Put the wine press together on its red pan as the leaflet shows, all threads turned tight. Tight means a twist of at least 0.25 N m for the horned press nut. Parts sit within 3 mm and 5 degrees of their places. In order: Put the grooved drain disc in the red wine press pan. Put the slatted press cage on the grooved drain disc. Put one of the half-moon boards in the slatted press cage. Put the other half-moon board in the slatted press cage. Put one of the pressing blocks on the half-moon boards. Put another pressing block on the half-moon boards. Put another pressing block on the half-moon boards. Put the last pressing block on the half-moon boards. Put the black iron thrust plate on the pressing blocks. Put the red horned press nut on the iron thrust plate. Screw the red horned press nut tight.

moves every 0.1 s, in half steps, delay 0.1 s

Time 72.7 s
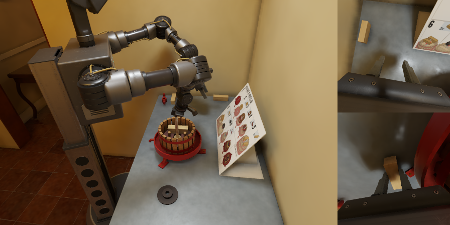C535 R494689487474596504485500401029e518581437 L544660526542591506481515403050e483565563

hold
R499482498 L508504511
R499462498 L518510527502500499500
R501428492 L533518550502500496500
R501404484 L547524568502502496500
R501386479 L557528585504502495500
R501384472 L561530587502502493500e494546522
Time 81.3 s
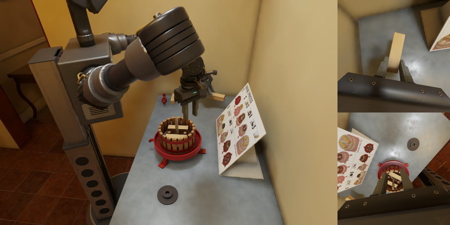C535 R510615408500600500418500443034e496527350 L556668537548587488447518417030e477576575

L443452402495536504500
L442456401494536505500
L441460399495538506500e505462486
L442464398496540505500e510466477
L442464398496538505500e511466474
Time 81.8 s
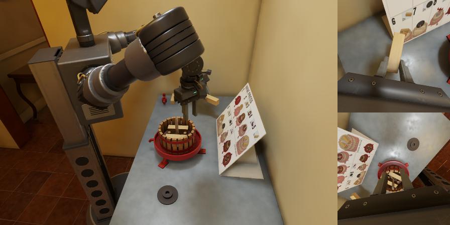C535 R510615408500600500418500443034e496527350 L542658513538588471423513437030e478567573

L441466399496538505500
L439466401496538505500
R500500500 L439466401496538505500
L439466401496538505500
L440466402498536507500
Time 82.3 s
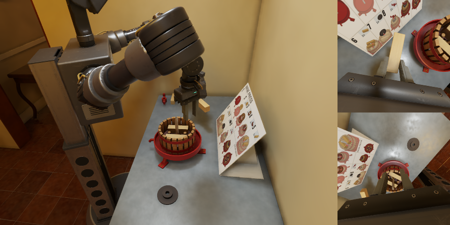C535 R510615408500600500418500443034e496527350 L527649487523588459407508465030e482561564

L439468403498538507500
L438470402498538507500
L436474400499538506500e518478428
L439476403499538506500e516478425
L442478408499536506500e513480425
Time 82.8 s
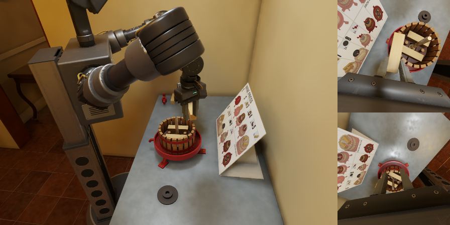C535 R510615408500600500418500443034e496527350 L512642462504589454400503497030e486555548

L448484419499532506500
L462498444500522503500
L477516467498514501500
L490522487
L498520497
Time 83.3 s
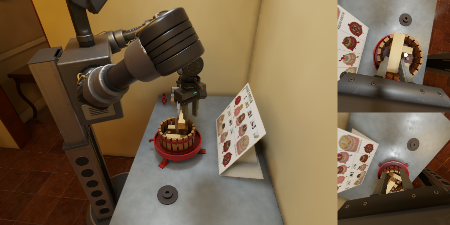C535 R510615408500600500418500443034e496528350 L504643449493588454401500515030e489556536

L500514500
L500512500
L500508500
hold
hold
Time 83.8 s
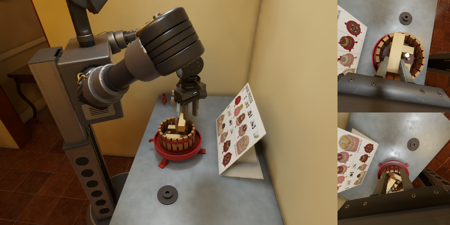C535 R510615408500600500418500443034e496528350 L504646449493588454401500515030e489558536

hold
L498514501
L498532501500498500500
L498546501
L500548500
L500540500
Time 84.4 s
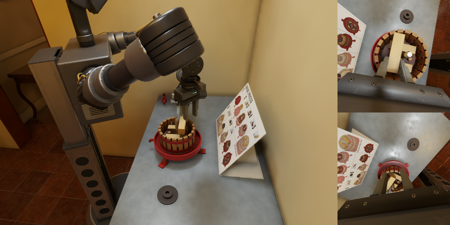C535 R510615408500600500418500443034e496528350 L504652449493588454401500514030e490564535

L500528500
hold
hold
L498502501
hold
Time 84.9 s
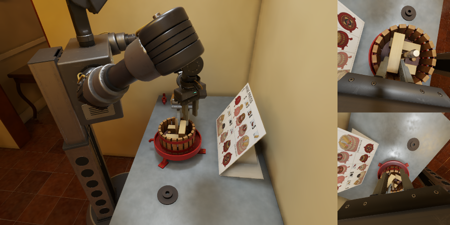C535 R510615408500600500418500443034e496528350 L504657449494588453401501514029e491566535

hold
L498502501501500502510
hold
hold
L500500500
hold
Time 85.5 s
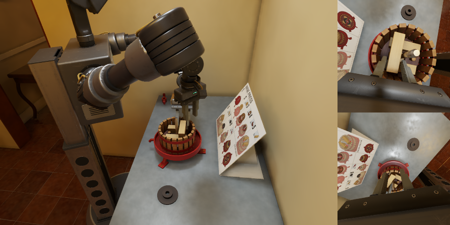C535 R510615408500600500418500443034e496528350 L504657449493588454401500514039e491567535

hold
L500486500
L500470503
L493448518504500499500
L485438537512500499500
L476442564520500497500
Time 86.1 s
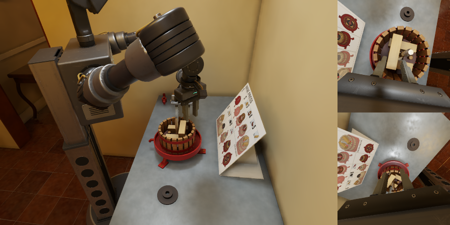C535 R510615408500600500418500443034e496528350 L502648453494590457401500514039e489559537

L464458585528500497500
L461466600532500496500e472418516
L461468600534500495500
L462468602535500496500
L461468598533500497500
